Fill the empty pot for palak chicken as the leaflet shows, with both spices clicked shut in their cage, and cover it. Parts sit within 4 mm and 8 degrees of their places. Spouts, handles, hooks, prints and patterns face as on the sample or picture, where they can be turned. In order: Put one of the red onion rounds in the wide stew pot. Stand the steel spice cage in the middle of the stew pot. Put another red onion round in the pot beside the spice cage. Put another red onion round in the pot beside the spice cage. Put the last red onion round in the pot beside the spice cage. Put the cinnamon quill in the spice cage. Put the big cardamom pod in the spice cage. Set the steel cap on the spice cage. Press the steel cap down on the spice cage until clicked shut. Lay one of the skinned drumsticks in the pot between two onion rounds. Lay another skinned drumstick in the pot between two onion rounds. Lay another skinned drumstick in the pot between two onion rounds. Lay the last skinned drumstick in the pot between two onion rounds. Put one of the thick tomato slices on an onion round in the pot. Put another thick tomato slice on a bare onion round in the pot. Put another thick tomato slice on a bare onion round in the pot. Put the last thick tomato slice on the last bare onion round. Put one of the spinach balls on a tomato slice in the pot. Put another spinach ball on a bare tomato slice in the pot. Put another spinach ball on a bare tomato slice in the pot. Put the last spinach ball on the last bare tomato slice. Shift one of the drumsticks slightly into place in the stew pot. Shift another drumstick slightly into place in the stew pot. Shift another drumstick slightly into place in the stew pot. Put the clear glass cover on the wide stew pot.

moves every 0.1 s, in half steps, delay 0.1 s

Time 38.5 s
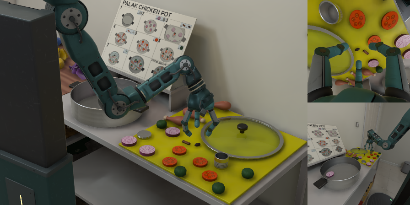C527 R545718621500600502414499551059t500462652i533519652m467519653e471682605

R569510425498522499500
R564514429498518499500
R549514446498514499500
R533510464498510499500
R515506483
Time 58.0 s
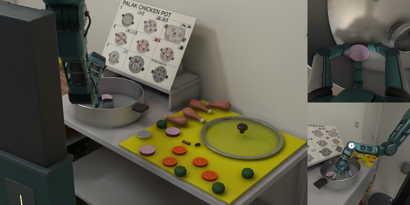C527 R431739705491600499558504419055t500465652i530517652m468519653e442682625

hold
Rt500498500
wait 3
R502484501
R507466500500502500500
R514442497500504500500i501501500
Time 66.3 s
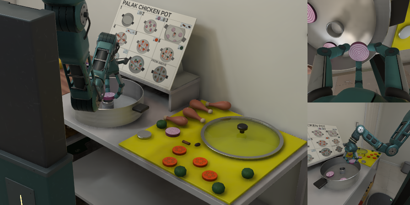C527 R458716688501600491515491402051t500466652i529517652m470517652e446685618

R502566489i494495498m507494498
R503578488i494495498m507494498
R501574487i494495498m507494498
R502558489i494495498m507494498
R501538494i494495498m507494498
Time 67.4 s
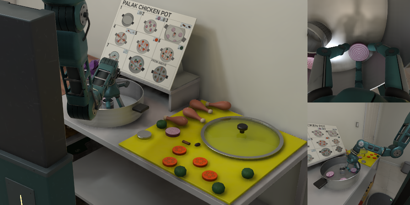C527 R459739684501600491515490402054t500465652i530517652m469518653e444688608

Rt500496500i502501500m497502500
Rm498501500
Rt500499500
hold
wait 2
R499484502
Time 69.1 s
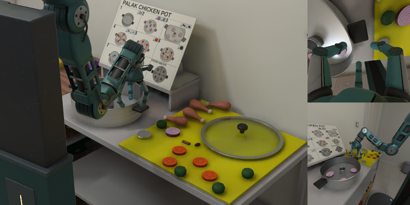C527 R485717674500600496512496401068t500458652i536521652m463521653e452686610

R593504456501514498500
R594506454501514498500
R594512454503512499500
R590522456503510499500
R580528460503506499500
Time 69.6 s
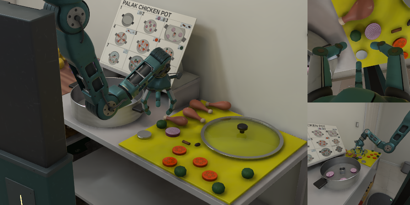C527 R511720662500600498500498400068t500458652i536521652m463521653e461685608

R557530472503502499500
R536526482
R517516492
hold
hold
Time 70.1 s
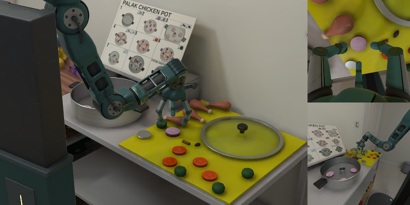C527 R522726656500600500498500400068t500458652i536521652m463521653e466684606

hold
hold
R500520500
R499542502
R499548502
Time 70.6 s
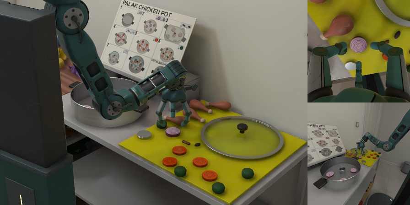C527 R522729656500600500498500400068t500458652i536521652m463521653e466684606

R499544502
R498534499
R498524499
R500512500
hold
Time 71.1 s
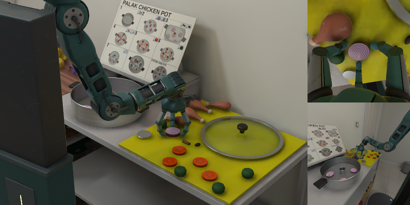C527 R522739656500600500498500400068t500458652i536521652m463521653e465685606

hold
Rt500505500i496497500m505497500
Rt500511500i491495500m510494500
Rt500511500i490494500m510494500
Rt500502500i497498500m503498500
Rt500504499i494496498m506496498
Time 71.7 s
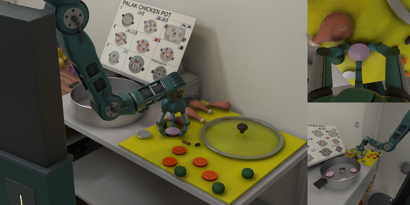C527 R522738656500600500498500400054t500465653i531518653m469518653e465684606

Rt500506497i490495496m509495496
Rt500507498i491495497
hold
hold
hold
R500482500m507496498
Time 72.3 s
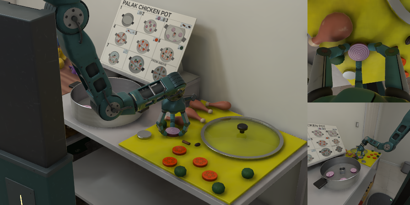C527 R522739656500600500498500400052t500466652i530517652m471517652e465685606

R497462505501496498500
R482444522504478498500
R464436539505456496500
R449442558506442494500
R436456574507432492500
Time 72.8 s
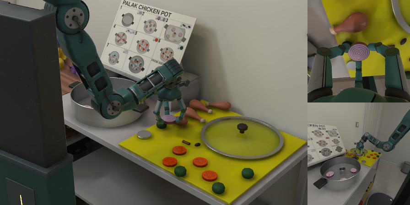C527 R517726663503600503521503402052t500466652i530517652m471517652e465684607

R432464581506426490500
R431470580506424490500
R430476581506422487500
R428480580504422486500
R428484580502424485500
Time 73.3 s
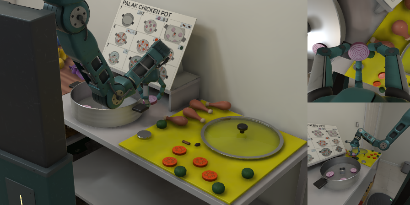C527 R498717685509599513581500441052t500466652i530517652m471517652e465681618

R429490583503428483500
R429494583502434485500
R432498578501442487500
R446498561500458488500
R465498542501474491500
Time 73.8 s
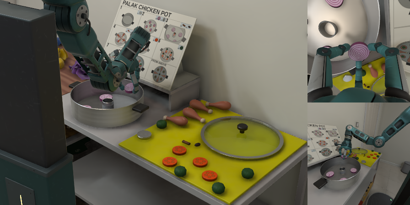C527 R478715707513597521599487499051t500466652i530517652m471517652e462674635

R483498520502486497500i492494497
hold
hold
hold
hold
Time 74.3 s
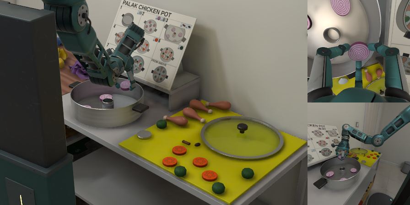C527 R475715711514596522598484508051t500466652i530517652m471517652e460671640

Ri492494497
Ri492494497
Ri492494497
R500504500497500501500i492494497
R504524500495500501500i492494497
R508544502489500503500i492494497
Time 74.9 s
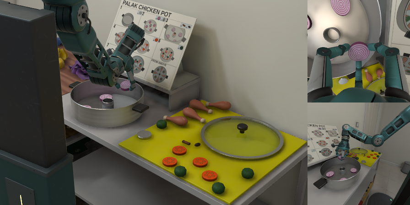C527 R475715711514597522598484508051t500466652i530517652m471517652e460671640

R511562505484502504500i492494497
R513570506482502506500i492494497
R512568503485500505500i492494498m506496499
R511558502i492494498
R507544500i493494497
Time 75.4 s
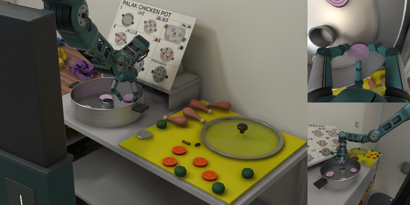C527 R478732711510599508599489509051t500466652i530517652m471517652e464663648

R503528499i493494497
R501514498t500502499i497497499m503498499
Rt500499500i500500501m500500499
Ri501501500m499501500
Rt500498500i501501500m498501500
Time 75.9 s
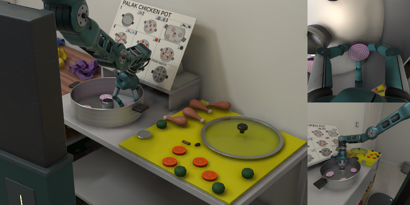C527 R479739711510599508599490509053t500465652i531518652m470517652e466659651

Rt500498500i502501500m498501500
Rt500497500i502501500m497501500
hold
Rt500498500i502501500m498501500
hold
Rt500499500
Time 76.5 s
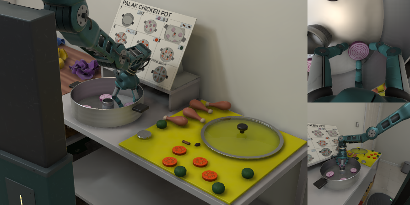C527 R479739711510599508599490509062t500461652i534520652m466519652e466659651

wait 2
R497486501
R494472499
R486460492505498499500
R481452486514496497500
R474450477520496494500m499500500
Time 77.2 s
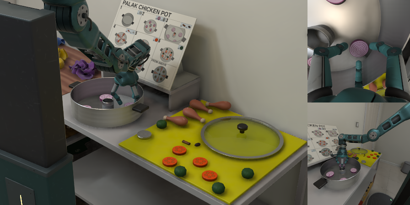C527 R478733711510599510599489509062t500461652i534520652m466520652e464664647

R471450471526494492500
R465450462529492492500
R458446453530492493500
R462456458525494494500
R473470472515496495500
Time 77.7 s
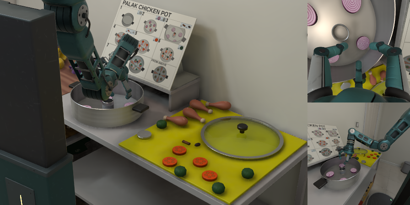C527 R469719703515593534597480511062t500461652i534520652m466520652e454681626

R485484486507498497500
hold
hold
hold
hold
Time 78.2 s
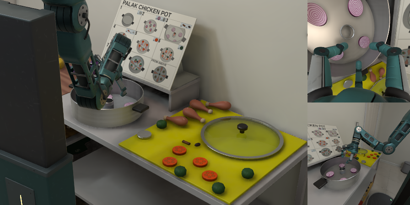C527 R465715699517590541596476512062t500461652i534520652m466520652e451684620

Rt500495502i504502502m496502502
Rt500483504i515509504m485509504
Rt500469503i528516503m472516503
Rt500463499i533519499m467519499
Rt500473497i525514496m475514496
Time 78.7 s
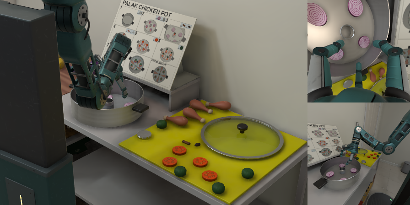C527 R465715699517590541597476512096t500444656i548528656m451528656e451684620

hold
Rt500494498
hold
Rt500499499
R501500498t500504500i499499500m501499500
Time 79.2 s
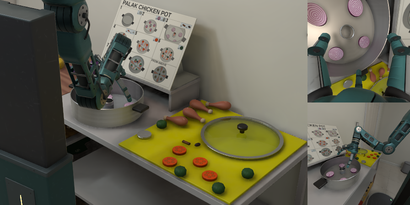C527 R465715699517590541597476512148t500416653i573542652m427542652e451684620

R514502488500508504500t500511500i494496500m506496500
R530504474501518510500t500512500i490494500m511494500
R551506454500534516500t500510500i490494500m510494500
R571510438497548524500t500507500i490494500m510494500
R579510431497558528500t500505500i490494500m510494500
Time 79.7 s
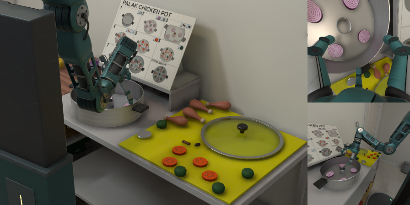C527 R472716693516591538599484497128t500428653i563536653m437536653e452685616

R580510429497564528500t500504500i490494500m510494500
R580510429493568526500t500505500i490494500m510494500
R579512431491572527500t500507500i490494500m510494500
R579512431492576525500t500508500i490494500m510494500
R579510431491578523500t500509499i490494499m510494499
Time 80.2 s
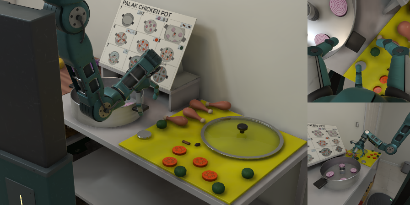C527 R492718675511596527584506446103t500436653i550529653m450529653e456687606

R579510431490576520500t500509499i490494494m510494494
R580510429487576518500t500509500i490494490m510494490
R580512429486576515500t500509500i489494485m511494485
R581510432488574512500t500512495i490494489m510494489
R579510431488568509500t500512491i490494494m510494494
